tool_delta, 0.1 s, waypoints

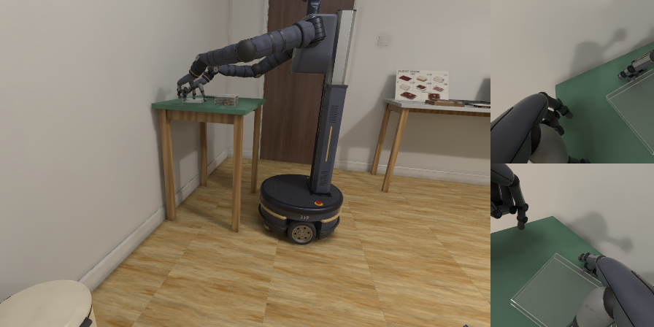R -304 160 1598, -1 97 -25, -99 -3 -9, 96, tips 16 -10 123, 24 129 111, 4 117 124, -14 115 118, -36 120 89. L -324 132 1442, 0 98 21, 100 2 -9, 44, tips 15 -6 125, 15 -87 126, 6 -44 74, -10 -40 66, -21 -39 60. Base. Camera 956, 1 34 94, 100 -4 0

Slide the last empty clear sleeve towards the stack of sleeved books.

R500500501500500499500t499505501i500499500m499504498r500503500l500501498 L499500499500500500499t500500500i500500500m500500500r500500500l500500500 B500500500
